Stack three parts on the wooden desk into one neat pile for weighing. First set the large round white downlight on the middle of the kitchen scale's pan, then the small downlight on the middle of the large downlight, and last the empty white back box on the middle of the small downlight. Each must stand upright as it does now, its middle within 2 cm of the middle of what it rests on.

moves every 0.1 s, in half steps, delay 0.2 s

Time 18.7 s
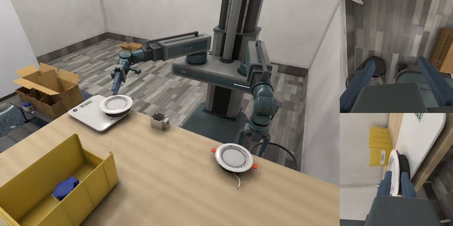C538 R438618438497522403500598522017e462603511 L583666391500600499403500525080e589603416

R514502498502478500500
R512500490502484500500
R510498480
R506498476500496500500
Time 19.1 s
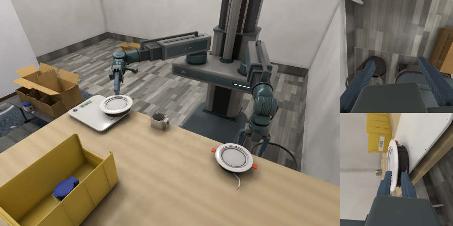C538 R440618437512523404497597523017e455603509 L583666391500600499403500525080e589603416

R504498482
R502498494500500500500
hold
R500496502500500500483
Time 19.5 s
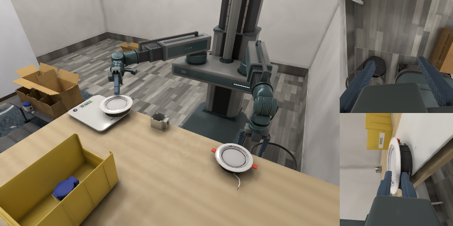C538 R441619434514524404497597523017e455603506 L583666391500600499403500525080e589603416

hold
hold
hold
hold
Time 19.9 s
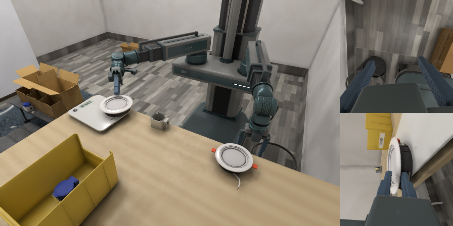C538 R441618434514523404497597523017e455603506 L583666391500600499403500525080e589603416

hold
R502496502500500500500
R502484502494500500500
R500470500488500498500
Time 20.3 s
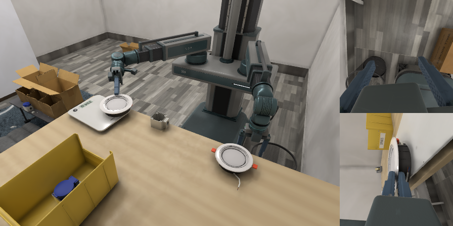C538 R441618434514523404497597522005e455603506 L583666391500600499403500525080e589603416

R500466500486500498500
R500470502488500498500
R502476502490500498500
hold
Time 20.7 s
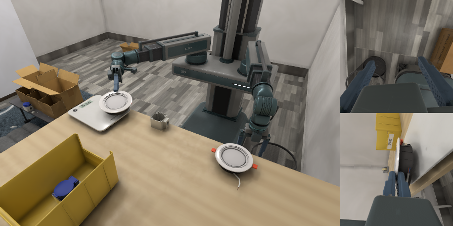C538 R441612434514514402498599514003e454603507 L583666391500600499403500525080e589603416

hold
hold
hold
R494496496498510500500
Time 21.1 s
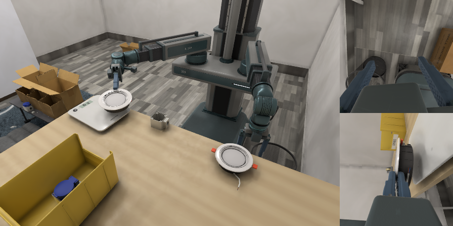C538 R441611434514512402499599512003e454603507 L583666391500600499403500525080e589603416

R486496490498518500500
R480496486498526500500
R474496486498530500500
R472496490500532500500
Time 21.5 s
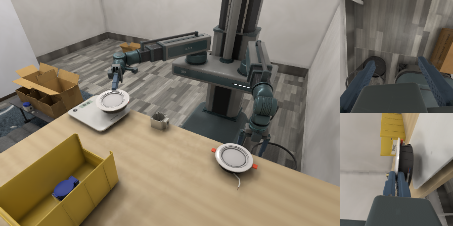C538 R438611432502512401500599512003e459603506 L583666391500600499403500525080e589603416

R472500496500532500500
R478506500504528500500
R482514504508522500500
R488520504510512498500
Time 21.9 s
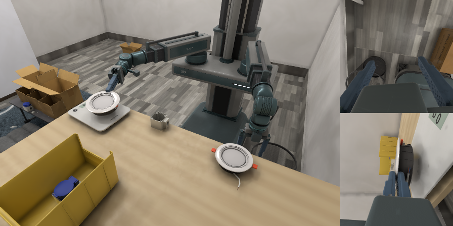C538 R432613430478515404504599514003e466603504 L583666391500600499403500525080e589603416

R496522502510504498500
R500520502510502498500
R500524502512502498500
hold
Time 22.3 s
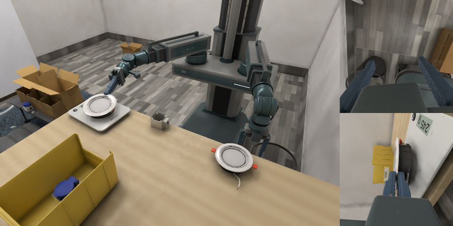C538 R431616430474520406505598519004e468603503 L583666391500600499403500525080e589603416

hold
R502506502
hold
R502506500504498498510
